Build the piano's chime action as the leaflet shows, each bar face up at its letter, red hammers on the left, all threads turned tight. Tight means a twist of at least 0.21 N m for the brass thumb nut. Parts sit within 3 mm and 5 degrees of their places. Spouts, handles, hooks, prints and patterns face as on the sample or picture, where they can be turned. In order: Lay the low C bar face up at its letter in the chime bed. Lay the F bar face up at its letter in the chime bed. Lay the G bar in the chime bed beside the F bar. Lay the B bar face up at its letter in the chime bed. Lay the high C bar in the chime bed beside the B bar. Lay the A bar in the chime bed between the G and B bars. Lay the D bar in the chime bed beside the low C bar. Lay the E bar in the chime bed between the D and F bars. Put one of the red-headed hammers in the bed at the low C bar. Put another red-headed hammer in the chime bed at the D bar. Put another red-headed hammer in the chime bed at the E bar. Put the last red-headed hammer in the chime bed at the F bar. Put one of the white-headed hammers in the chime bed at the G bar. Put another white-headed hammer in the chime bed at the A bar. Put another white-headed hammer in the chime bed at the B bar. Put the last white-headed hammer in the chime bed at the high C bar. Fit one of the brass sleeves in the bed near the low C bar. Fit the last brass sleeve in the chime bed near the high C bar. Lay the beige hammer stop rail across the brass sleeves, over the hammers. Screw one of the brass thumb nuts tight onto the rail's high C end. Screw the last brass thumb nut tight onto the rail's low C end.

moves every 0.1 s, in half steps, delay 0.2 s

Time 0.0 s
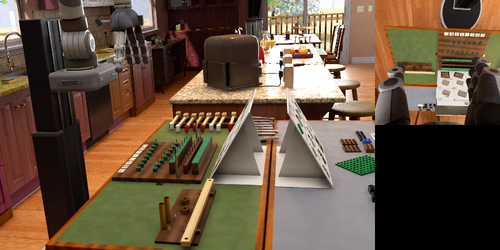C516 R449544614500600500522500598152t500408676i530590678m500590678r470590678e387442683

hold
R500504500
R500516500e500516500
R500530500e499532502
R500542500e500542500
R500550500e500542496
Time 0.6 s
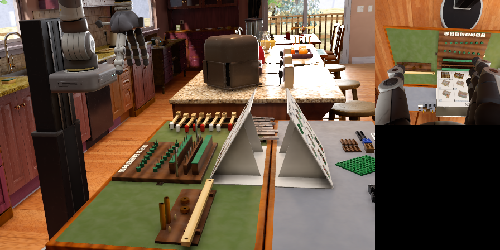C516 R449548614500600500522500598152t500408676i530590678m500590678r470590678e387445683

R500548500e499542497
R500542500e500542500
R500542500e500542500
R500540500e501540503
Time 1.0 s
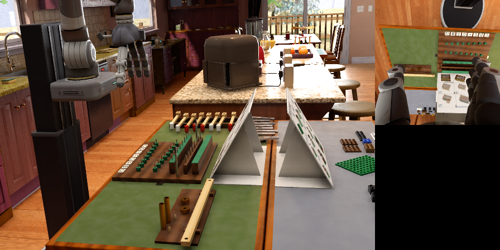C516 R449559614500600500522500598152t500408676i530590678m500590678r470590678e387454682

R500540500e500540500
R500538500e500540500
R500538500e499540502
R500530500e500540504
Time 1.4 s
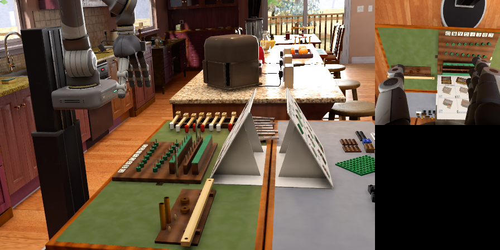C516 R450567614500600500522500598152t500408676i530590678m500590678r470590678e387461682

R500516500e499528506
hold
hold
hold
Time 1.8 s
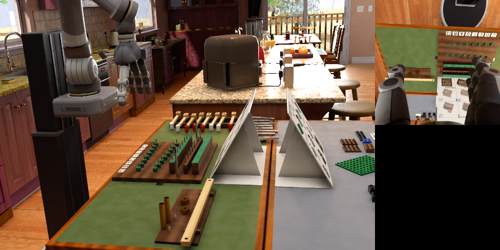C516 R450572614500600500522500598152t500408676i530590678m500590678r470590678e387469683

hold
hold
B500500502
B500500507
B500500514
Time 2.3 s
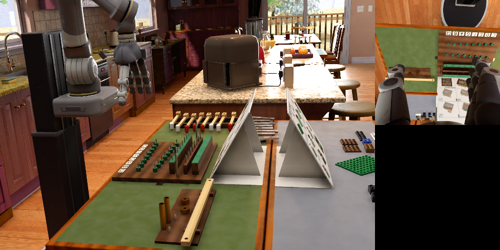C516 R450572614500600500522500598152t500408676i530590678m500590678r470590678e387469683

B500500521
B500500528
B500500534
R501500503 B500500540
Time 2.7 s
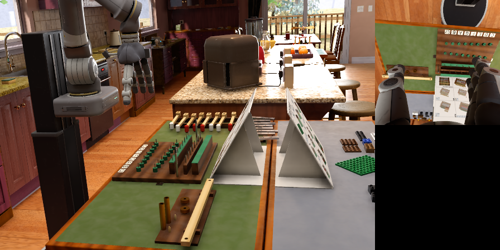C516 R453572617500600500518500598152t500408676i530590678m500590678r470590678e388469684

B500500546
B500500551
B500500556
B500500562
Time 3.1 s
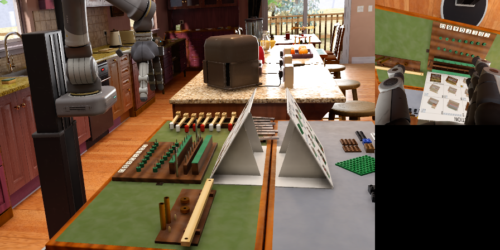C516 R464572628500600500506500600152t500408676i530590678m500590678r470590678e392469686

B500500567
R502500501 B500500570
B500500573
B500500577
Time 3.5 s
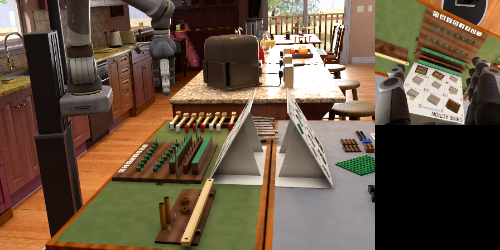C516 R479572648500600500487500599152t500408676i530590678m500590678r470590678e396469691

B500500579
B500500581
B500500582
B500500583
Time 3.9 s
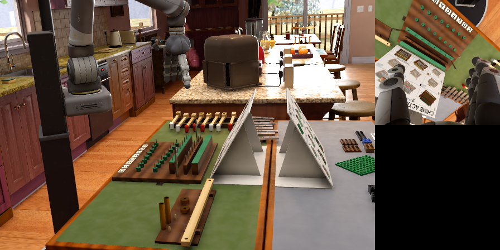C516 R491572676500600500465500594152t500408676i530590678m500590678r470590678e401469698

B500500584
B500500584
B500500583
B500500581
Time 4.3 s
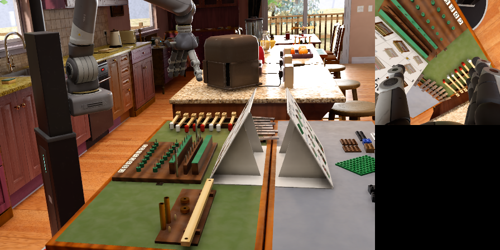C516 R497572712500600500440500580152t500408676i530590678m500590678r470590678e404469710

B500500579
B500500577
B500500573
B500500570
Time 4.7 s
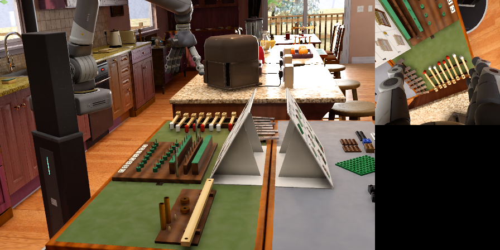C516 R494572740500600500424500565152t500408676i530590678m500590678r470590678e404469717

B500500566
B500500561
B500500556
B500500552
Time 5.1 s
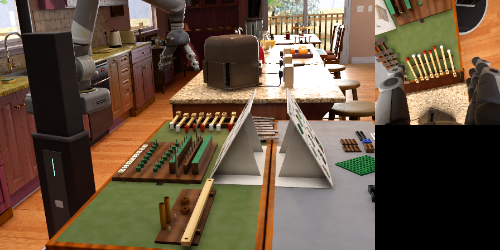C516 R486572767500600500412500547152t500408676i530590678m500590678r470590678e403469724

B500500546
B500500540
R501500498 B500500533
B500500527
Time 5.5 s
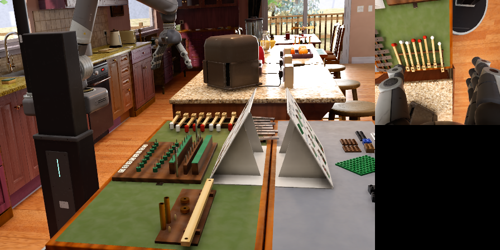C516 R476572785500600500405500532152t500408676i530590678m500590678r470590678e401469730

R501500498 B500500520
B500500513
R501500498 B500500507
B501500499
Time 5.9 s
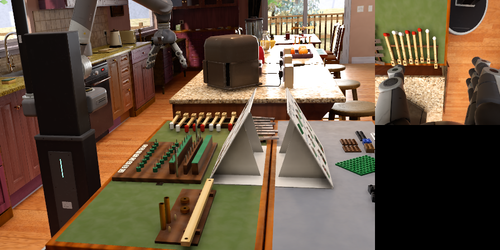C516 R470572794500600500403500524152t500408676i530590678m500590678r470590678e399469733

B503500489
B507500478
B510500468
R503500499 B513500459
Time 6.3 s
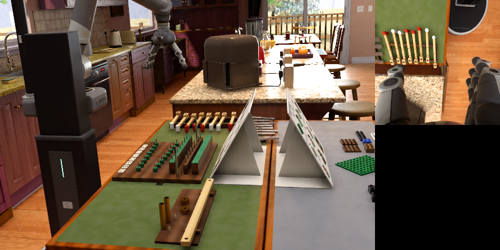C516 R470572794500600500403500525152t500408676i530590678m500590678r470590678e400469734

B516499450
B519499442
B521499436
R500500500 B522499430
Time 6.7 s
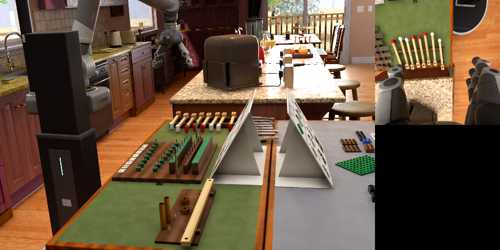C516 R482572785500600500407500538152t500408676i530590678m500590678r470590678e405469735

B524498425
B525498423
B526498422
B525498422
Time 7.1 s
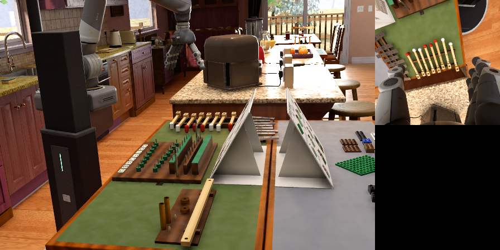C516 R496572770500600500416500554152t500408676i530590678m500590678r470590678e410469736

B525498423
B524498426
B523498429
B521498435
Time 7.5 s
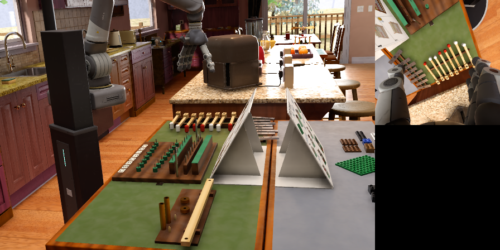C516 R510572748500600500431500573152t500408676i530590678m500590678r470590678e417469736

B519499442
B517499450
B514499457
B511499466
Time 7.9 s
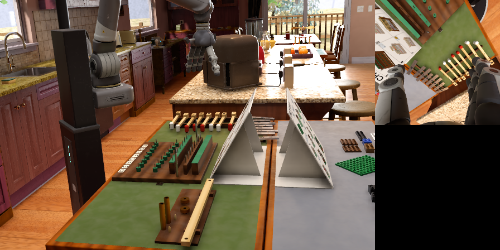C516 R517572728500600500448500585152t500408676i530590678m500590678r470590678e424469734

R499500502 B508499476
B504499486
hold
hold
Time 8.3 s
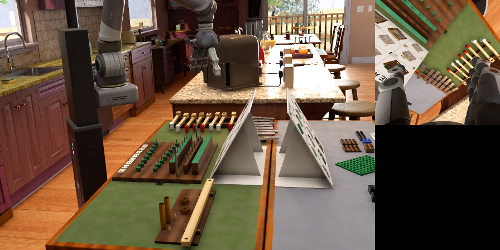C516 R519572716500600500458500591152t500408676i530590678m500590678r470590678e428469733

hold
R502500501
hold
hold
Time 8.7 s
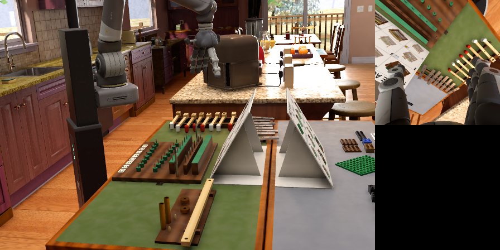C516 R519572716500600500458500591152t500408676i530590678m500590678r470590678e427469733

R503504502500502500500t500502500i500498500m500498500r500498500 B500500500
R509510505t500511500i500489500m500489500r500489500
R515514506500504500500t500512500i500488500m500488500r500488500
R518516508500506500500t500510499i500490499m500490499r500490499
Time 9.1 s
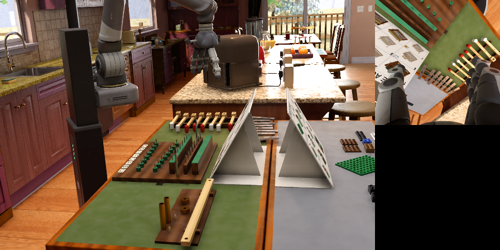C516 R520572717500600500459500591152t500409676i530588678m500588678r470588678e428469732

R524522511500508500500t500508499i500490499m500490499r500490499
R529528514500510500500t500507500i500489500m500489500r500489500
R535534515500512500500t500506500i500488500m500488500r500488500
R537536516500512500500t500507500i500488500m500488500r500488500
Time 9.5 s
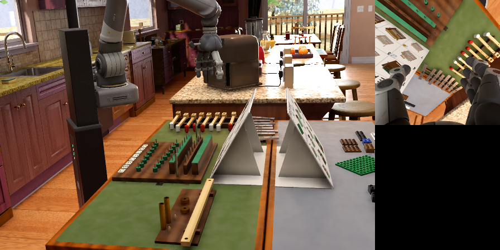C516 R525578719500600500464500593124t500424676i530571678m500571678r470571678e434472728

R539538517501512498500t500507499i500488500m500488500r500488500
R540540518499514497500t500508499i500488500m500488500r500488500
R540540518498514499500t500509499i500488500m500488500r500488500
R540540518500514500500t500510500i500488500m500488500r500488500
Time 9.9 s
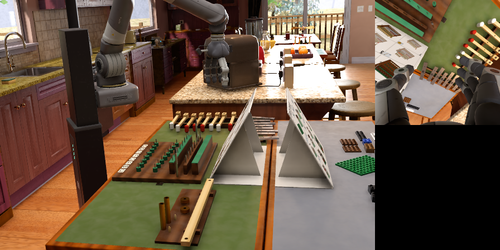C516 R533585722500600500473500596104t500431676i530558678m500558678r470558678e441476724

R540540518501512498500t500511500i500488500m500488500r500488500
R540540518499512497500t500511500i500488500m500488500r500488500
R539540520499514497500t500511500i500488500m500488500r500488500
R540540518500514500500t500511500i500488500m500488500r500488500
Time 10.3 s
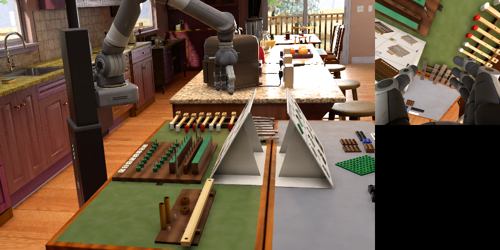C516 R543595727500600500484500599075t500443676i530541678m500541678r470541678e454483722

R539540517500512500500t500512500i500488500m500488500r500488500
R539542517501512498500t500512500i500495500m500495500r500495500
R540540518501512498500t500512500i500495500m500495500r500495500
R539540517498514499500t500512500
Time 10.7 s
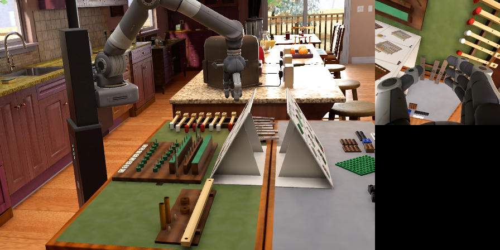C516 R550603730499600500493500600052t500454676i530529678m500529678r470529678e462488721

R539542517498514499500t500512500
R538542519501512498500t500502500i500498500m500498500r500498500
R539542517501512498500t500509497i500494498m500494498r500494498e537540500
R537542516499512497500t500502500i500499500m500499500r500499500
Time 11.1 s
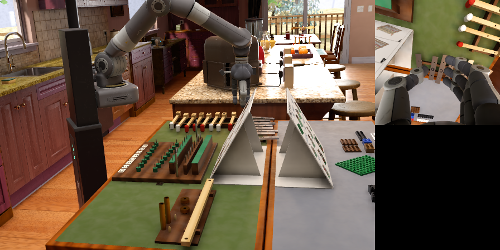C516 R559612734499600500503500600035t500468676i530526678m500526678r470526678e472496723

R535540515498512499500t500509498i500497499m500497499r500497499
R532536516500510500500t500500501i500503501m500503501r500503501
R527534513501510498500t500503500i500499500m500499500r500499500
R524532511501508498500t500499502i500503501m500503501r500503501
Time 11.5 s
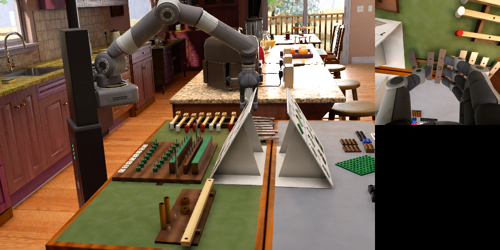C516 R568622738499600500513500599026t500473675i530523677m500523677r470523677e482507725

R520528509499506497500t500499501
R518526508498506499500
R513520505500504500500i500501500m500501500r500501500
R508514502
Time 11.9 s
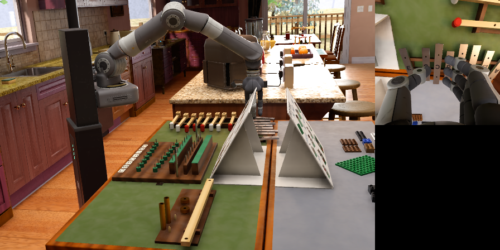C516 R572628740500600500518500598029t500472676i530525678m500525678r470525678e486512726

R503510502501502498500
R503508504
R501506503
hold
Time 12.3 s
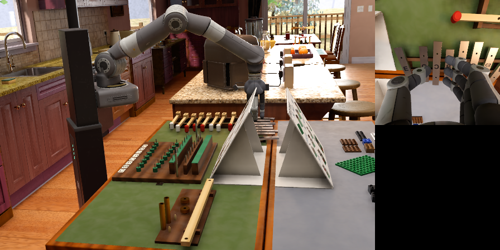C516 R574632740500600500520500598030t500472676i530526678m500526678r470526678e488515727

hold
hold
hold
R508510498t500505500i500492500m500492500r500492500
R515522497i500490500m500490500r500490500
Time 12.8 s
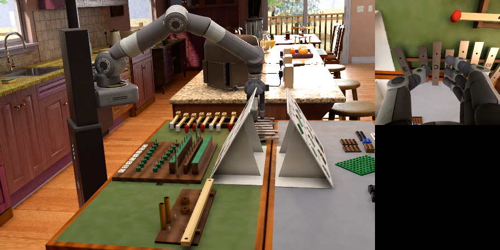C516 R574632741500600500520500598030t500472676i530526678m500526678r470526678e488516727

R521536496t500505500i500495500m500495500r500495500
R521542496t500505500i500495500m500495500r500495500
R514540496t500505500
R508532498t500501500i500499500m500499500r500499500
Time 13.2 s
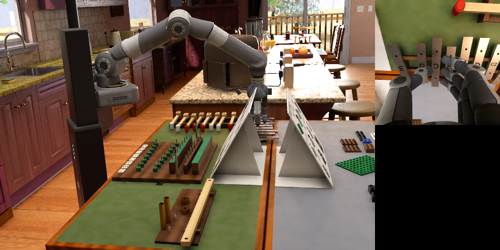C516 R577638740500600500520500598018t500477676i530518678m500518678r470518678e491520727

R503522499t500506498i500496499m500497499r500497499
R500516500t500502500i500499500m500499500r500499500
Rt500504499i500497499m500497499r500497499
Rt500500501i500501500m500501500r500501500
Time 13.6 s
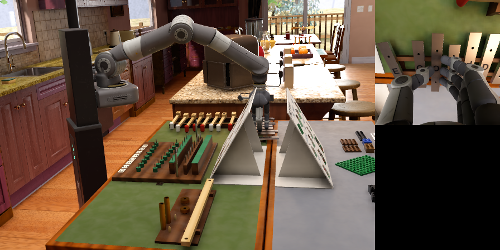C516 R579644739500600500520500598010t500481675i530515678m500515678r470515678e494526728

hold
hold
Rt500504500i500496500m500496500r500496500
hold
Rt500505500i500495500m500495500r500495500
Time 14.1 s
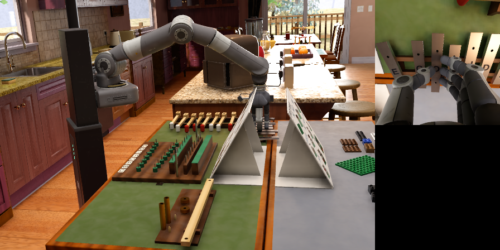C516 R579645739500600500520500598009t500483676i530515678m500515678r470515678e494527728

Rt500504500i500495500m500495500r500495500
Rt500499500i500499500m500499500r500499500
R500504500t500505498i500498499m500498499r500498499
Rt500511495i500495497m500495497r500495497
Rt500515494i500493497m500493497r500493497
hold
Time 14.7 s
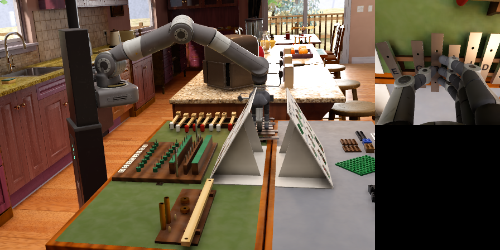C516 R579644740500600500520500598003t500486676i530512678m500512678r470512678e494526728

R500502500
hold
R500500500
R500498500
R500494500
R500484500
R500474500
R500474500
R500480500
R500488500
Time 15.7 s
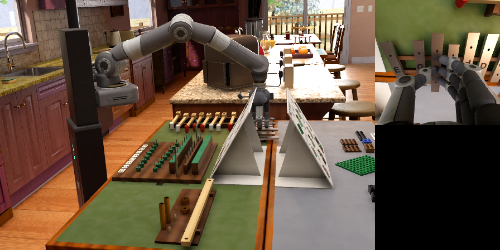C516 R579641740500600500520500598003t500486676i530512678m500512678r470512678e493525728

hold
hold
hold
R497488498
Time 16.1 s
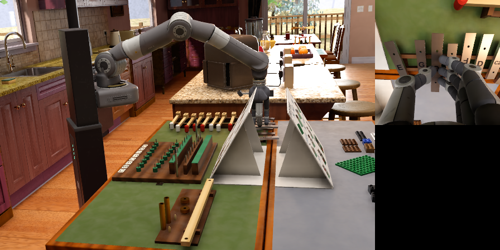C516 R579639740500600500520500598003t500486676i530512678m500512678r470512678e492523728

R489474496
R469458490
R445450483
R427446475e443424470
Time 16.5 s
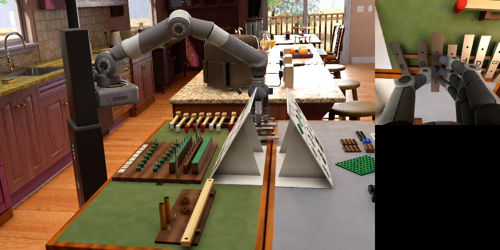C516 R577635739500600500520500598003t500486676i530512678m500512678r470512678e491521728

R415448471e434424470
R410454468e430426477
R408460469e429430483
R405462469e427436487
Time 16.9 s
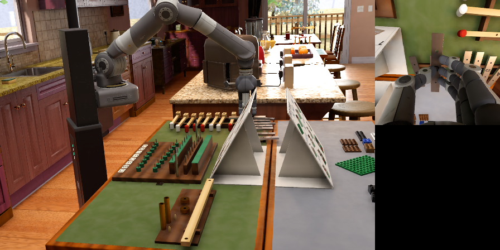C516 R558623732501600500520500598003t500486676i530512678m500512678r470512678e475500721

R403466468e425440490
R403468468
R404472467
R404474467
